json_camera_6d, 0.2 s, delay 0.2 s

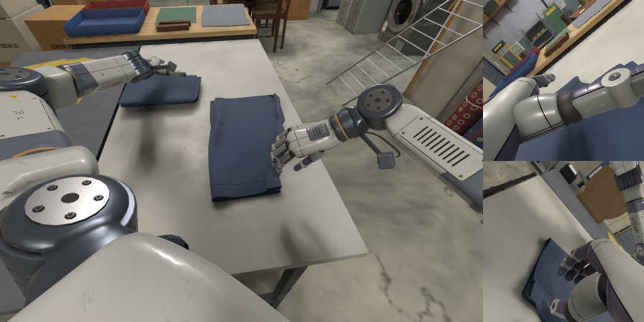R 116 14 537, -24 52 82, -96 0 -28, 32, tips 15 23 124, 21 70 126, 4 71 125, -12 71 122, -28 73 109. L -316 -310 861, -4 33 94, 10 94 -32, 96, tips 122 -1 33, 25 -134 108, 4 -140 114, -16 -133 108, -35 -119 91. Base. Head 41 49. Camera 520, 0 -66 -75
{"right": {"position": [0.116, 0.014, 0.537], "rotation": [0.142, 0.853, -0.502, -0.961, -0.004, -0.278], "gripper": 0.032, "thumb": [0.015, 0.023, 0.124], "index": [0.021, 0.070, 0.126], "middle": [0.004, 0.071, 0.125], "ring": [-0.012, 0.071, 0.122], "little": [-0.028, 0.073, 0.109]}, "left": {"position": [-0.316, -0.310, 0.861], "rotation": [0.994, -0.082, 0.071, 0.101, 0.941, -0.322], "gripper": 0.096, "thumb": [0.122, -0.001, 0.033], "index": [0.025, -0.134, 0.108], "middle": [0.004, -0.140, 0.114], "ring": [-0.016, -0.133, 0.108], "little": [-0.035, -0.119, 0.091]}, "base": [0.000, 0.000, 0.000], "head": [0.721, 0.849]}

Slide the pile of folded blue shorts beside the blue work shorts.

{"right": {"position": [0.116, 0.015, 0.537], "rotation": [0.142, 0.853, -0.502, -0.961, -0.004, -0.278], "gripper": 0.033, "thumb": [0.015, 0.023, 0.124], "index": [0.021, 0.070, 0.126], "middle": [0.004, 0.071, 0.125], "ring": [-0.013, 0.071, 0.122], "little": [-0.028, 0.073, 0.109]}, "left": {"position": [-0.316, -0.312, 0.872], "rotation": [0.994, -0.081, 0.072, 0.099, 0.951, -0.294], "gripper": 0.095, "thumb": [0.122, -0.001, 0.031], "index": [0.025, -0.134, 0.108], "middle": [0.004, -0.139, 0.114], "ring": [-0.016, -0.134, 0.108], "little": [-0.035, -0.119, 0.091]}, "base": [0.000, 0.000, 0.000], "head": [0.720, 0.849]}
